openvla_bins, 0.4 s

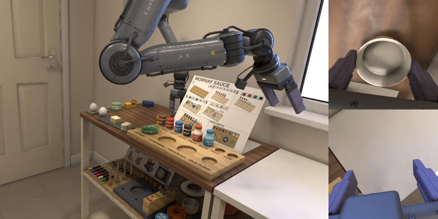R 355 -15 742, 54 78 32, 26 21 -94, 94. L 74 -2 1490, -9 96 27, 67 -15 73, 83. Base. Camera 453, 9 -96 -27

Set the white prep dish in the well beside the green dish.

128 128 128 128 128 128 255 107 98 79 128 128 128 198 128 128 128
